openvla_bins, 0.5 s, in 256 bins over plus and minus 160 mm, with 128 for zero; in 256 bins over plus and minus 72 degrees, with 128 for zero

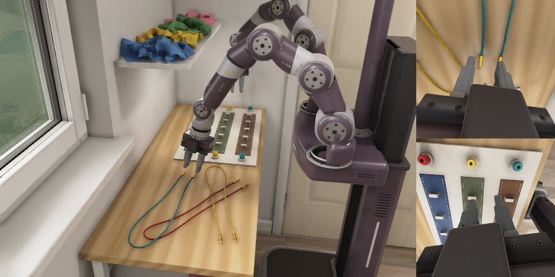R 131 -225 1718, -1 89 46, 100 -3 8, 29. L -53 93 1270, -19 85 49, -90 -35 26, 34. Base. Camera 713, 0 -89 -46

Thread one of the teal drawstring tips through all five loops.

128 128 128 128 128 128 80 129 134 134 129 127 124 93 128 128 128
